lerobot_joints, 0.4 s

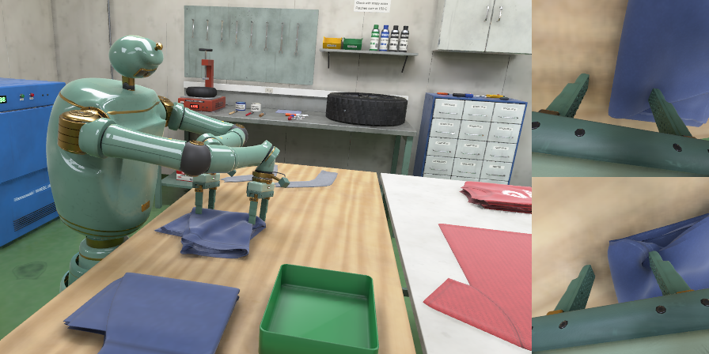R joints 94 -1 -91 64 120 -120 119, 547 -7 25, -4 -22 -98, -22 -95 22, 73. L joints 84 28 -89 128 100 -99 121, 358 32 23, 2 -20 -98, -16 -97 19, 80. Torso joints 231. Base. Camera 782 -1222 525, -17 95 -28, 98 19 5
{"right_j1.pos": 93.7, "right_j2.pos": -0.7, "right_j3.pos": -91.4, "right_j4.pos": 63.6, "right_j5.pos": 119.9, "right_j6.pos": -119.9, "right_j7.pos": 118.5, "right_grip.pos": 66, "left_j1.pos": 84.4, "left_j2.pos": 27.9, "left_j3.pos": -89.3, "left_j4.pos": 128.2, "left_j5.pos": 99.7, "left_j6.pos": -99.3, "left_j7.pos": 121.3, "left_grip.pos": 73, "t1.pos": 230.7, "forward.pos": 0.0, "left.pos": 0.0, "turn_left.pos": 0.0}

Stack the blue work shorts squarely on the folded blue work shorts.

{"right_j1.pos": 93.4, "right_j2.pos": 0.1, "right_j3.pos": -91.1, "right_j4.pos": 64.7, "right_j5.pos": 119.2, "right_j6.pos": -119.2, "right_j7.pos": 118.4, "right_grip.pos": 66, "left_j1.pos": 85.3, "left_j2.pos": 26.3, "left_j3.pos": -89.9, "left_j4.pos": 127.8, "left_j5.pos": 100.3, "left_j6.pos": -100.0, "left_j7.pos": 122.9, "left_grip.pos": 73, "t1.pos": 230.7, "forward.pos": 0.0, "left.pos": 0.0, "turn_left.pos": 0.0}
